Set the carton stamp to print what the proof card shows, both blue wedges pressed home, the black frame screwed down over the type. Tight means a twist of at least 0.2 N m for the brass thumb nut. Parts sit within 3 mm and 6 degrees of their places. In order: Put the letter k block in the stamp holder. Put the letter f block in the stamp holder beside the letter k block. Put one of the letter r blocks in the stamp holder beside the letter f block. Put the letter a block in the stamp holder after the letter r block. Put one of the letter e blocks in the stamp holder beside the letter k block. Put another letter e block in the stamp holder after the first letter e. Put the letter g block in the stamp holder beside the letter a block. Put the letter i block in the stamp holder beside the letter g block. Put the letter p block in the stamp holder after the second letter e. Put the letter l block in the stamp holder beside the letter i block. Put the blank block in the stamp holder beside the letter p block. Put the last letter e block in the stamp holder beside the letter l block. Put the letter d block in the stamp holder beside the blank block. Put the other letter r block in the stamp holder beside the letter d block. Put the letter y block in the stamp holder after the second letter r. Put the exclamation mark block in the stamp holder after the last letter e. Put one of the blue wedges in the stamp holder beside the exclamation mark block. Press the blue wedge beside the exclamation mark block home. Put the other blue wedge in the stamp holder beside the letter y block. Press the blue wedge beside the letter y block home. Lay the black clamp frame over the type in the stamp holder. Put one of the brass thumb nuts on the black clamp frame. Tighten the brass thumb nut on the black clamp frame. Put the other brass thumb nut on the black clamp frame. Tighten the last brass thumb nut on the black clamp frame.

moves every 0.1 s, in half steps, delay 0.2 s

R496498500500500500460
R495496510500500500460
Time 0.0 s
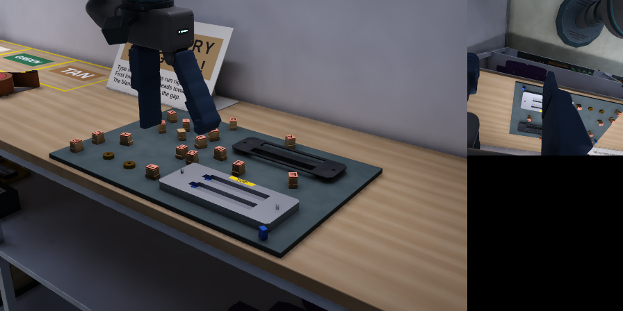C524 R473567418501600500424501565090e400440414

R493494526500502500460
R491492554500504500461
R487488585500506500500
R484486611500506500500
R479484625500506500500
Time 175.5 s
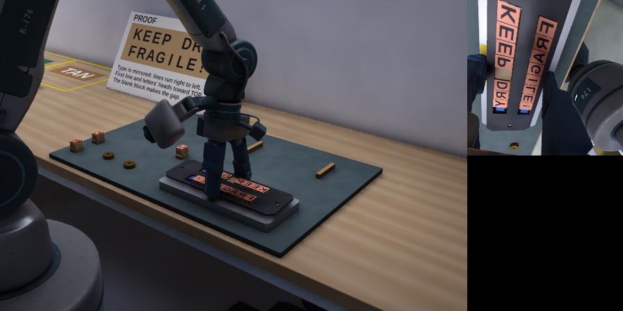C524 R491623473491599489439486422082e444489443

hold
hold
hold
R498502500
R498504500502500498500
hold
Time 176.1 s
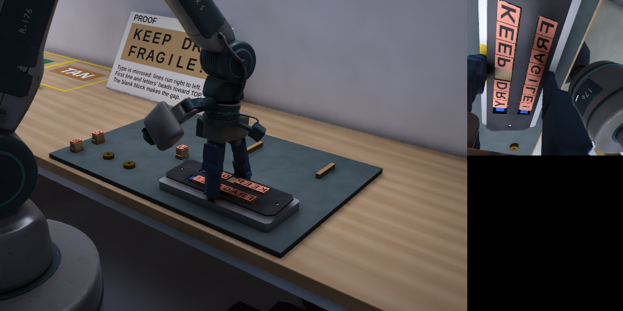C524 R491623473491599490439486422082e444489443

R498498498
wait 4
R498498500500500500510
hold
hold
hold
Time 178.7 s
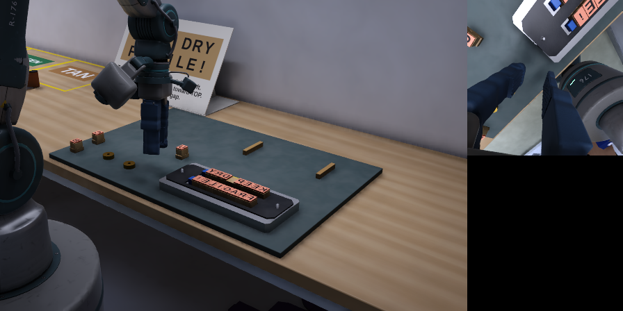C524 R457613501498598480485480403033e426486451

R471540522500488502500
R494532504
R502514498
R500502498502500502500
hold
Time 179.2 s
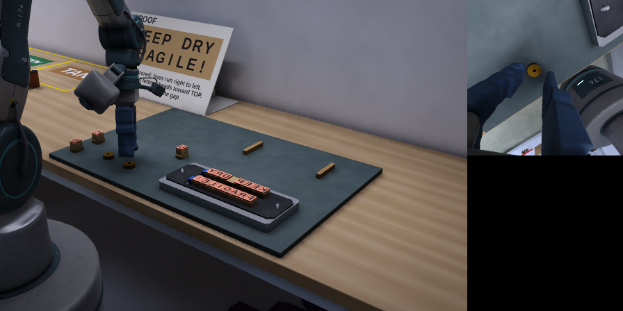C524 R443622512502597478504478403033e423491463

hold
R502510496
R502520494
R500526494
R500524496
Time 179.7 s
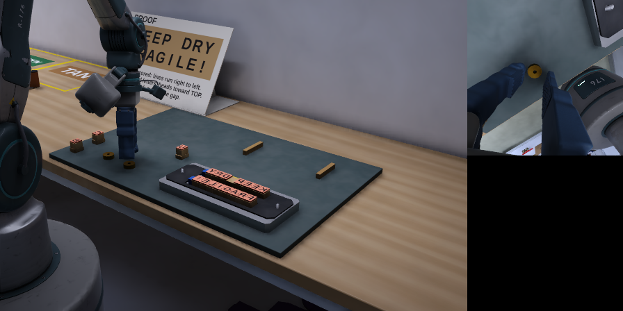C524 R444623512501598478504478402033e424491464

R500520496
R500514498
hold
R500510496498500500468
hold
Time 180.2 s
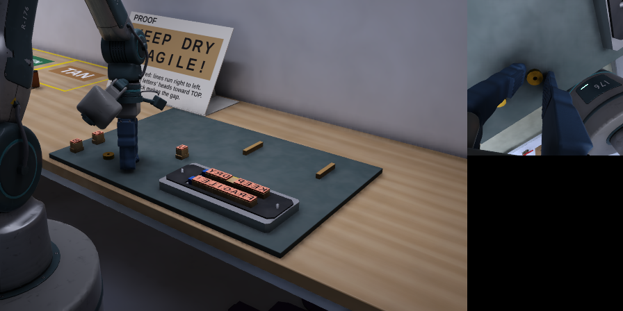C524 R444628512501598479504479402032e425493467

R500508494
hold
hold
hold
R500488494
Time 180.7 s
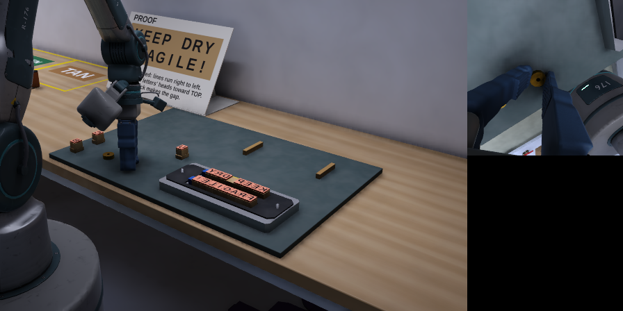C524 R444629512501598479505479402023e425493467

R500470494500498500500
R508440492500490500500
R523422487500476500500
R558440475500446500500
R590474463500416500500
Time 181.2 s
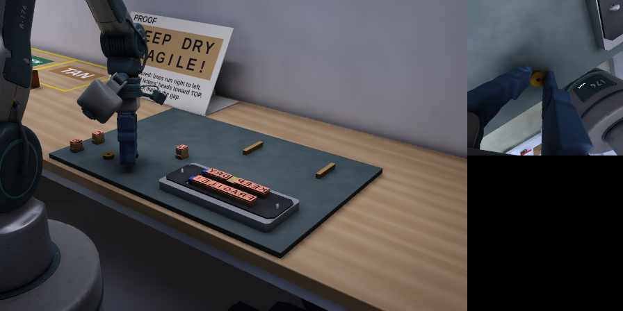C524 R444623511502598479508479403023e424491463

R603496458500402500500
R599500458500404498500
R584506463500424496500
R566514470500448496500
R547518479500470498500
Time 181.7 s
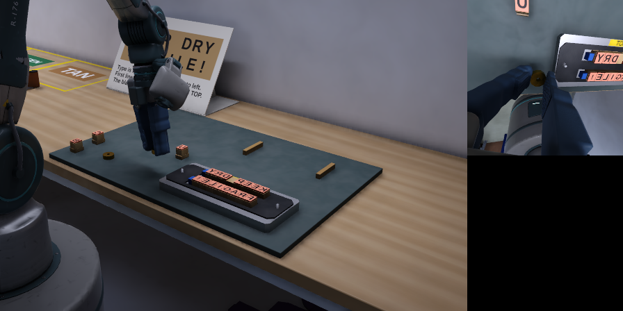C524 R466615503514598485570480431023e426486451

R531518486500484498500
R516510493
R504502496
hold
hold
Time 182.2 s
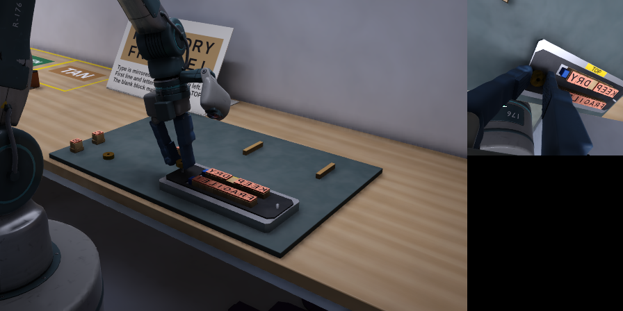C524 R477620498518598489586479453023e430487450

hold
hold
R500500498
hold
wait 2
R498504498
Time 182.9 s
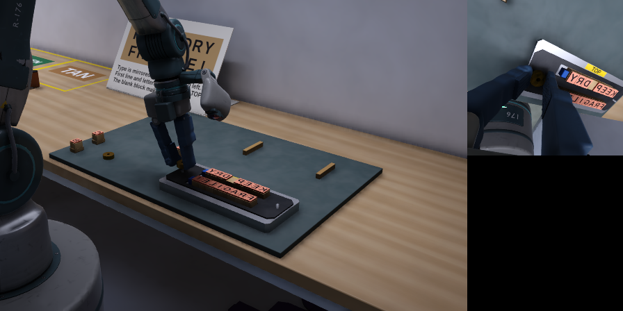C524 R477620498519598489585478453023e430487450

R496510498
R496512498
R498510498
hold
hold
R498502494502530500500
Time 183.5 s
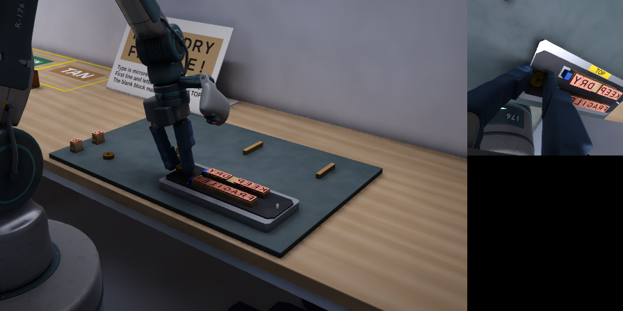C524 R477622498519598489585478453023e431488452

R494500492502562500500
R492500492500590500500
R488500491500608500500
R486500493500618500500
R486500497500620500500
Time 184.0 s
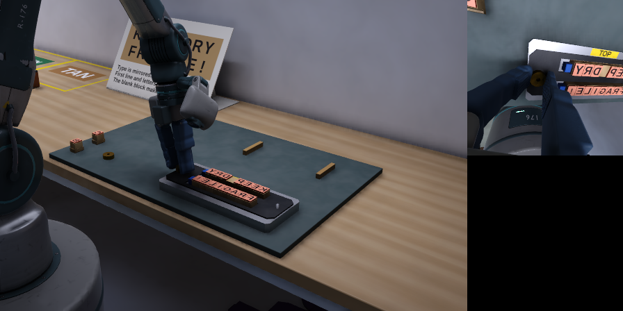C524 R476622497514598484561479423023e433489454

R486500499500620500500
R486500503500618500500
R488500507500618500500
R489500509500620500500
R491500512500620500500
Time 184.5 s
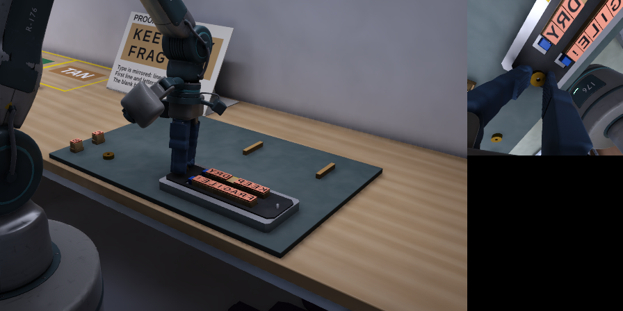C524 R473622497492598481460479411023e438491456

R493500514500620500500
R497500514498618500500
R499500514498618500500
R503500514500620500500
R507500512500620500500
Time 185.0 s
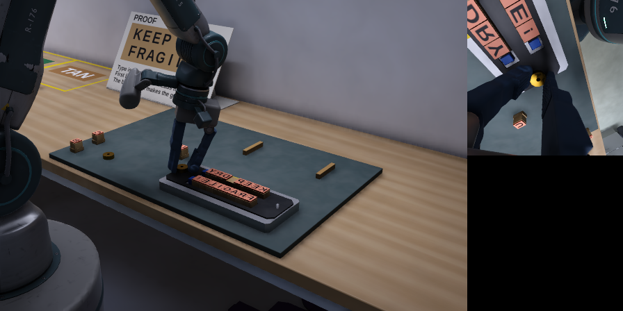C524 R471623499479598499402479495023e440490452

R509500511500618498500
R512500509500618498500
R512500505500614498500
R514500503498610498500
R512500499498600500500
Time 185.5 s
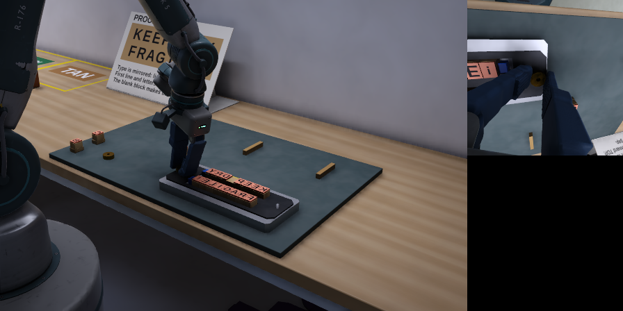C524 R473622502489598519451478585023e437487446

R512500497500590500500
R510500495498584498500
R510502495498582498500
R508502492500580500500
R509502490500580500500
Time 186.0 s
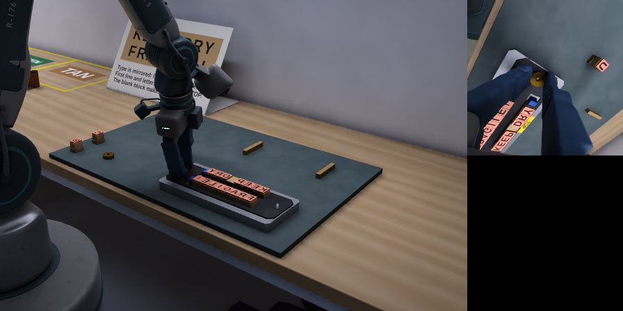C524 R476622502508598520537479591023e432486444

R507502490498580500500
R505502488498582500500
R505502488500582500500
R503500488500578500500
R501500488498564500500
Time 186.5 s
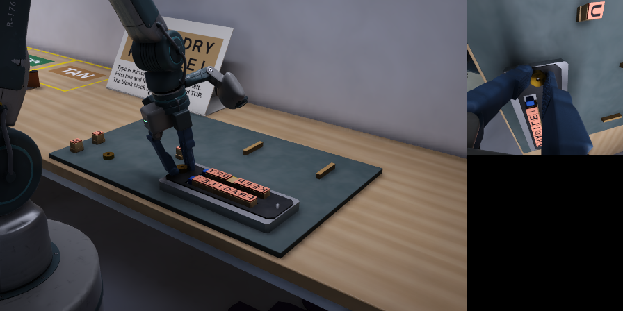C524 R477622501519598509589479541023e430486446

R500500492498536500500
hold
hold
R500500496500500500510
R500500496500500500508
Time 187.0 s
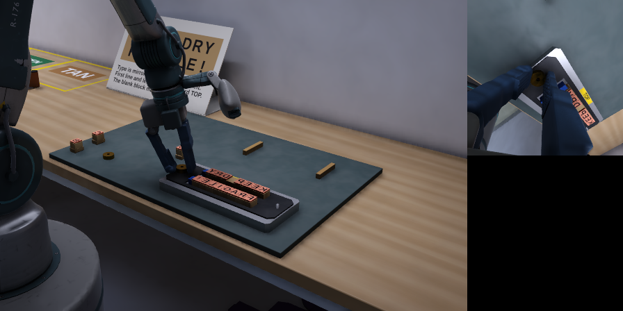C524 R477623499521598500598479498023e430486449

hold
hold
hold
R500492498
R502482498
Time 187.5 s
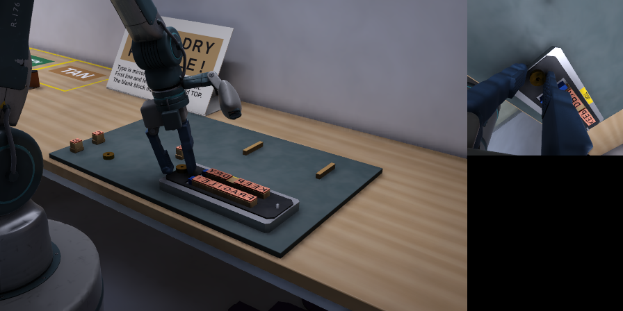C524 R478623499521598500598479497031e430486449

R502480502500480500500
R502484506500452500500
R500492508500430500500
R498496508500418500500
R495496510502412500500
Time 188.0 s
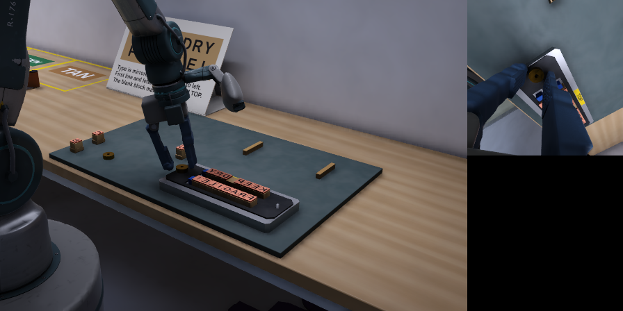C524 R478620500521598503597479514031e429485446

R493496510502414500500
R492498508502416500500
R490498505502416500500
R488498503502414500500
R488498503502412502500
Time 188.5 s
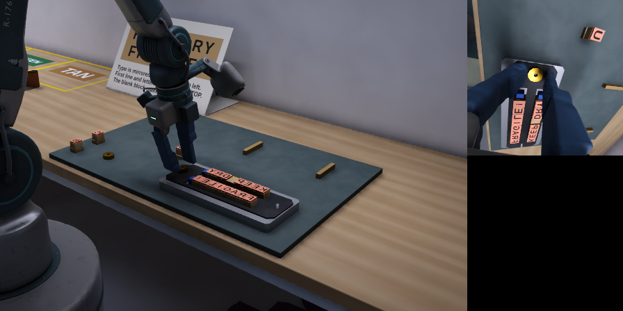C524 R477619503513598516559479578031e429485443

R488498501502406502500
R486498499502398500500
R484496497502392500500
R484496495500388502500
R486498491500386502500
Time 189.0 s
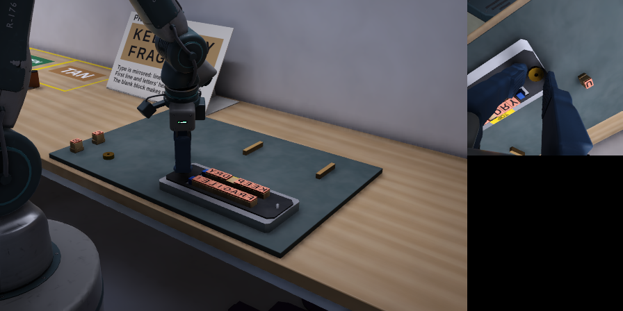C524 R474619503496598521481479596031e433486443

R489498487502388500500
R491498485502388500500
R493498484500388502500
R497498484498388502500
R499498484500390500500
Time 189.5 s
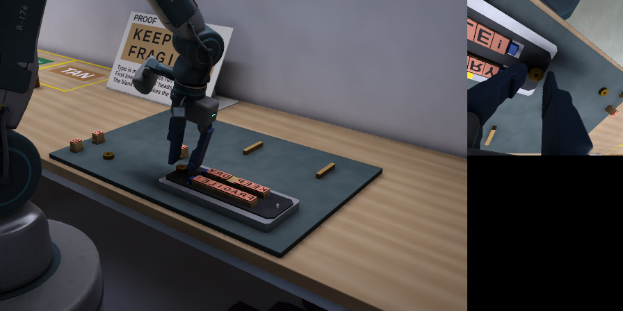C524 R471619501481598508407479532031e437488448

R501498484500390500500
R505498484500388500500
R509498486500388500500
R511498489500390500500
R513498491498390500500
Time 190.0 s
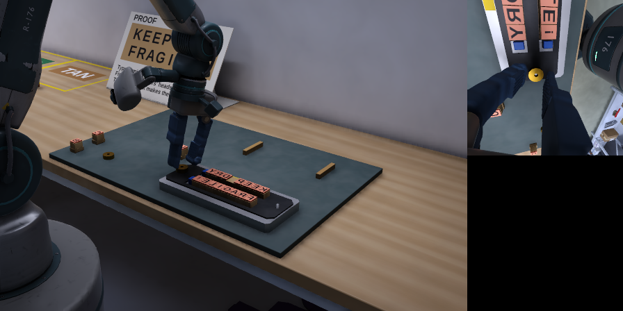C524 R471619497484598487426479436031e438490453

R512498495500388500500
R514498499500388500500
R514498499500390498500
R512502503500404498500
R508504502502424500500
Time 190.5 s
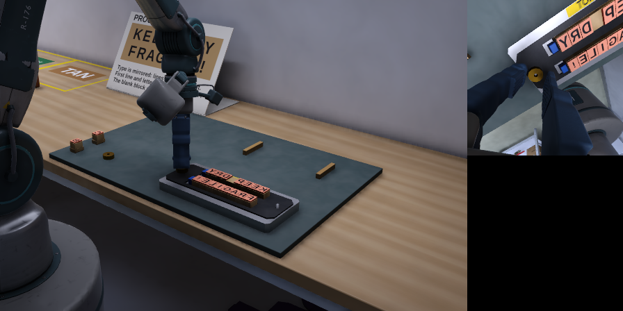C524 R475619496503598479518479404031e434489454

R504504502500454500500
R502500500500482498500
hold
hold
R498506498
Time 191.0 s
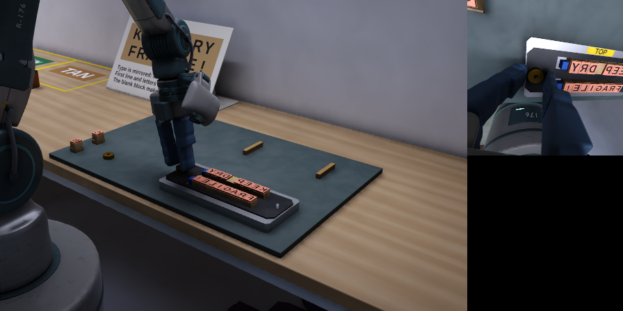C524 R477620497515598484568479430031e432488452

R498514498
R498512498
R498506498500500500470
hold
hold
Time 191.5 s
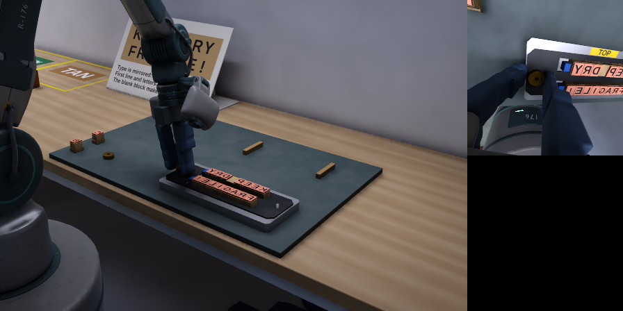C524 R477623497515598484568478430031e432489454

hold
R500496498500506500500
R498496496500528500500
R494496496500556500500
R490494495500584500500
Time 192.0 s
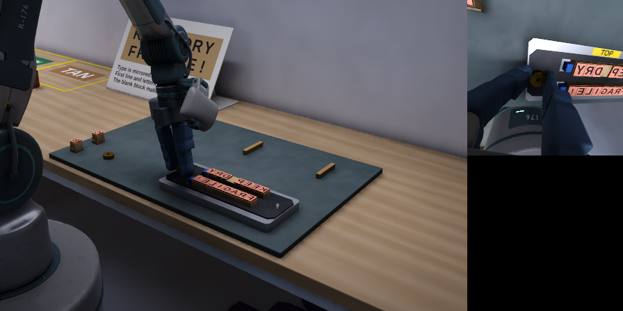C524 R476623497515598484567478429023e433489454

R488494497500602498500
R488494499500612498500
R488494501500612500500
R488494503500612500500
R490494505500612500500
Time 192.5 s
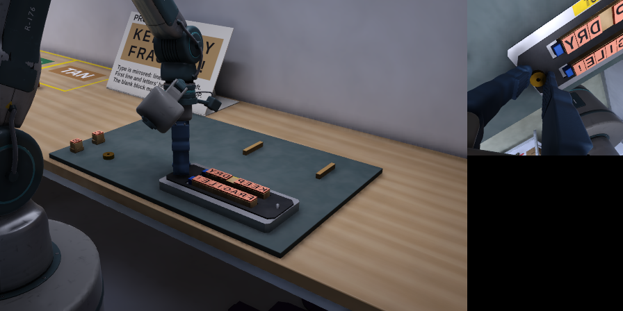C524 R474623496500598479497479402023e436491457

R492494508500612500500
R493494510498612500500
R495494512498614500500
R497496512500614498500
R501496512500612498500
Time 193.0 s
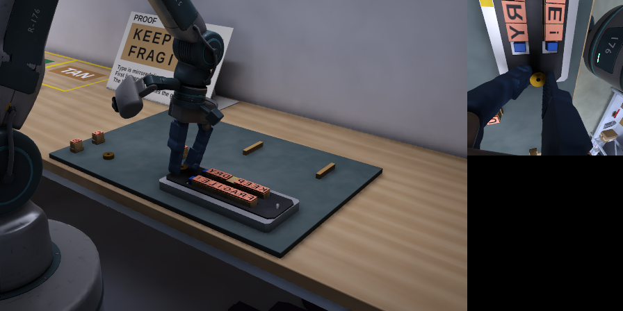C524 R471623498481598490415478452023e440491455

R503496510500612500500
R505496510500612500500
R508496508498612500500
R510496507498610500500
R510496505498610498500
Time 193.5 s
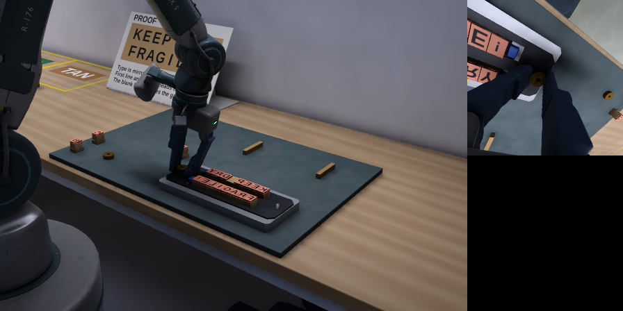C524 R472623501482598511416478550023e439489449

R512496501498610498500
R510496499500606500500
R510496497500598500500
R508496494498588500500
R506496494500584500500
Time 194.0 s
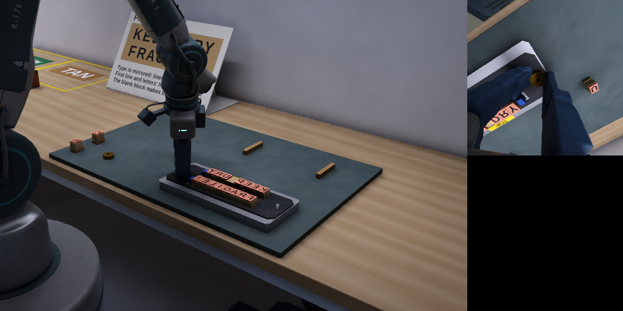C524 R475623503499598521499479598023e434486445

R506496492500582498500
R506498492498580500500
R505498490498580500500
R503498490500584500500
R503498488500586500500
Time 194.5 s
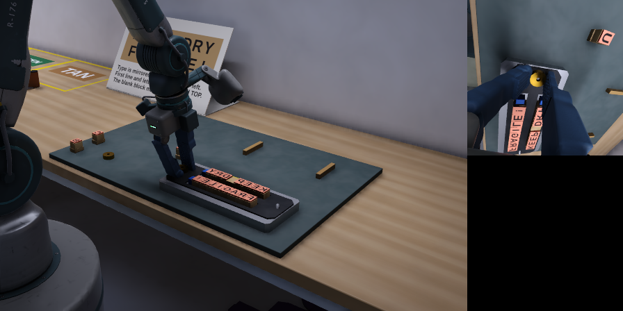C524 R477623502515598515568479570023e431486445

R501498488500580500500
R501496490500570500500
R498496492500546500500
hold
R500496498500504500500
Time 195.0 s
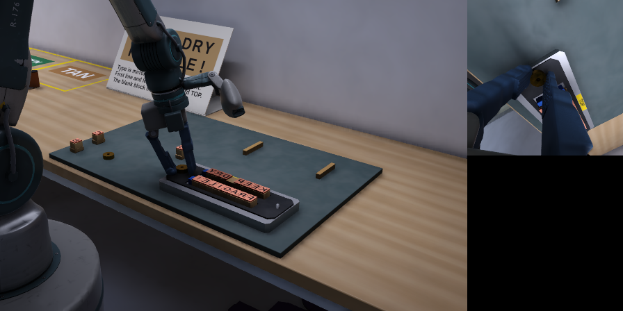C524 R478623499521598502598479506023e430486449

hold
R500496498500500500510
R500496498500500500508
hold
R496502498
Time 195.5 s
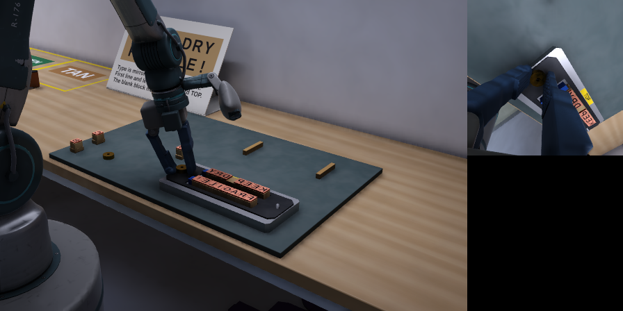C524 R478623499521598500598479498027e430487449

hold
R500494498
R502484498500498498500
R502480502500478498500
R500484506500450500500
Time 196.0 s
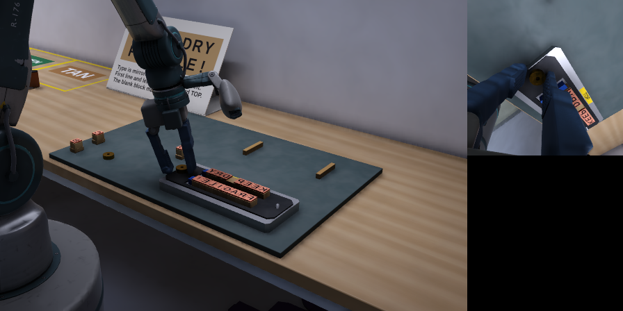C524 R478622499521598500598479498031e430486449

R500492508500428500500
R498496508502416500500
R495496510502414500500
R494496508502414500500
R492498508502416502500
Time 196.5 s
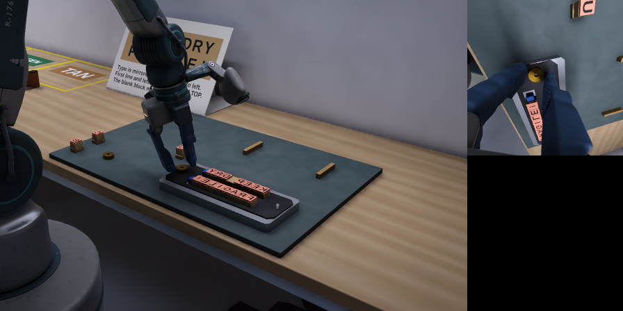C524 R478620501518598511584479551031e429485444

R490498505500416502500
R488498505500414500500
R486498503502412500500
R486496501502404502500
R486496499502396502500
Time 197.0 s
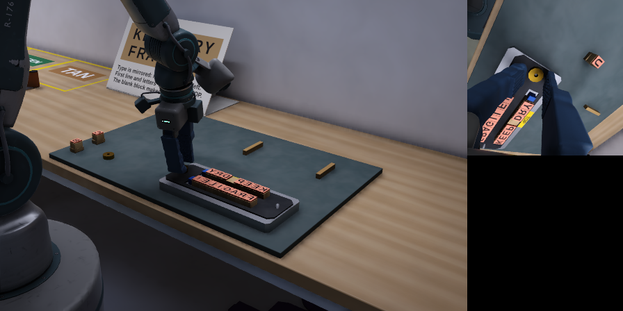C524 R475620503505598520523479595031e430485443

R486498497502392500500
R484498493502390500500
R487498489502388502500
R489498487500388502500
R491498485500388502500
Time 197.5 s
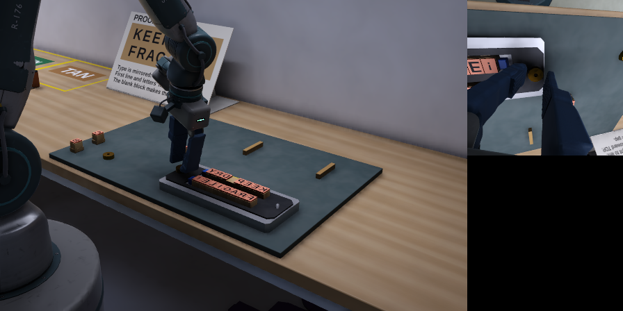C524 R472619503486598516434479573031e435487445

R493498486500388502500
R497498484500388500500
R499498484500388500500
R501498484500388500500
R507498484500388500500
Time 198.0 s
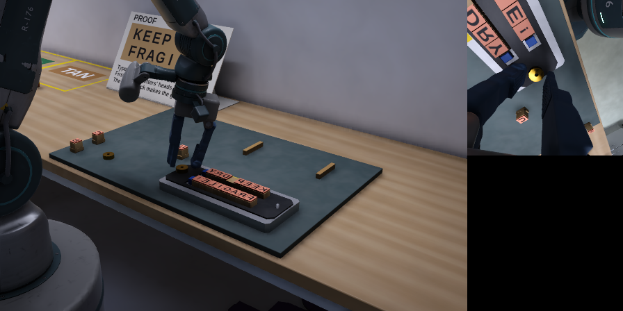C524 R470619499480598496404479480031e439489451

R509498486500390500500
R511498489500390500500
R512498493498388500500
R514498495498388500500
R514498497500390500500
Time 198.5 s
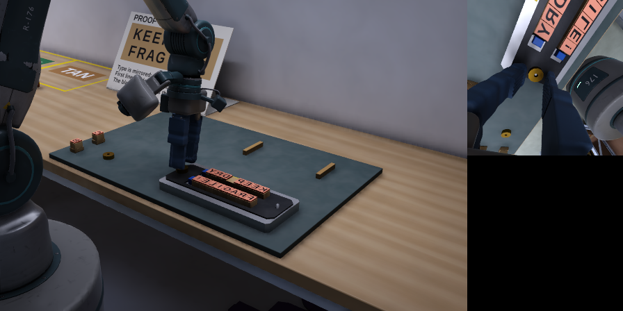C524 R473620496493598480469479407031e437490454

R514498499502392500500
R510502503502406498500
R508504504500426498500
R504502502500456498500
hold
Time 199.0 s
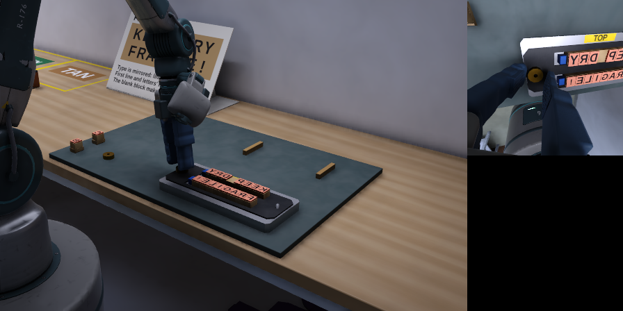C524 R476620496512598483558479421031e432488453

hold
R498506496
R498514498
R498514498
R498508500500500500469
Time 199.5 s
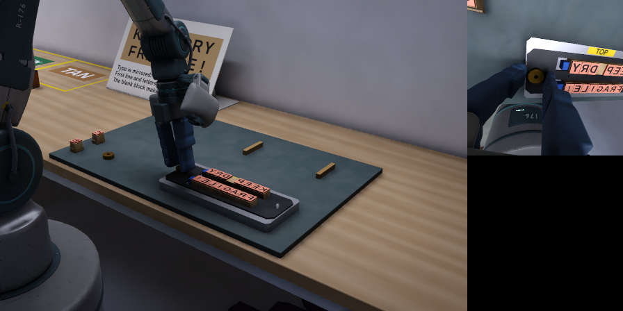C524 R477622496515598485568479429031e432488452

hold
hold
hold
hold
hold
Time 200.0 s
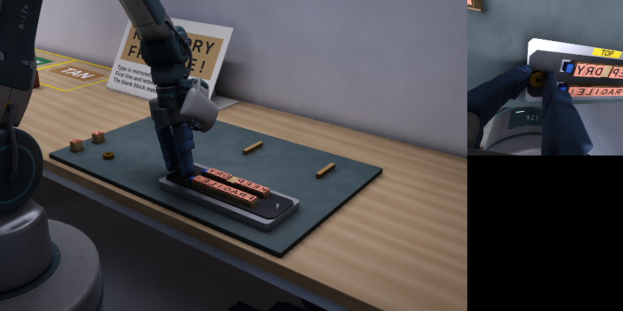C524 R476623497515598485568479429024e433489454

R500496496500504500500
R496496496500528500500
R494494496498556500500
R490496495498584500500
R488496495498604500500
